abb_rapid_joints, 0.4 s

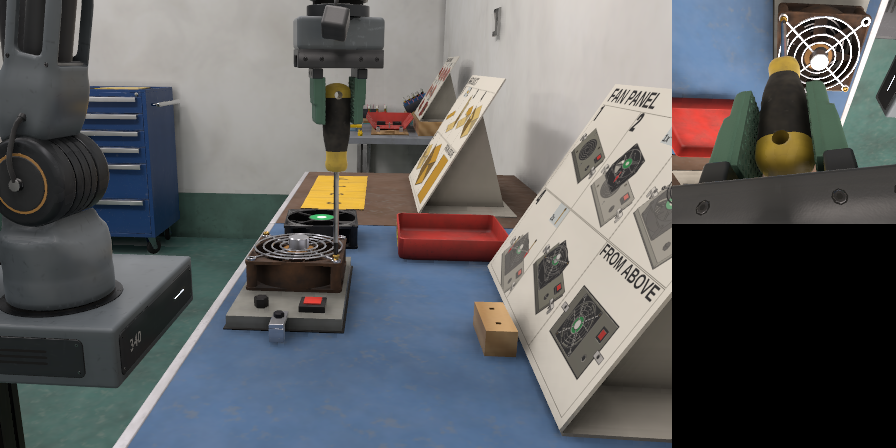R joints 7 2 99 1 79 68, 443 -48 235, 0 1 -100, -97 -24 0, 31. Torso joints 398. Base. Camera 503 -768 288, -8 97 -25, 100 9 1
MoveAbsJ [7.5,2.5,99.0,0.8,79.0,68.4], vmax, fine, tool0;
g_MoveTo 31.3;
Set_torso [398.5];
Set_base [0.0,0.0,0.0];

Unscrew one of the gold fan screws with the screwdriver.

MoveAbsJ [7.5,2.7,99.6,0.8,78.2,68.4], vmax, fine, tool0;
g_MoveTo 21.7;
